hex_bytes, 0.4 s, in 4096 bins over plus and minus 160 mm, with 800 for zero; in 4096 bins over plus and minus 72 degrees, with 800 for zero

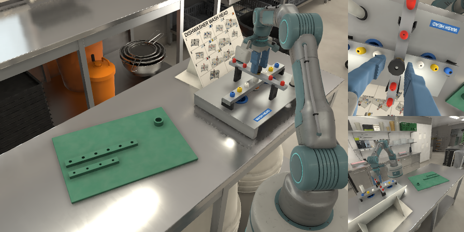R 364 863 1349, 0 100 0, -75 0 -66, 48. Base. Camera 1041, 0 64 77, 100 -1 0

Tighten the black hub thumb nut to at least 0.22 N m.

8C779B8018057FB266768800800800
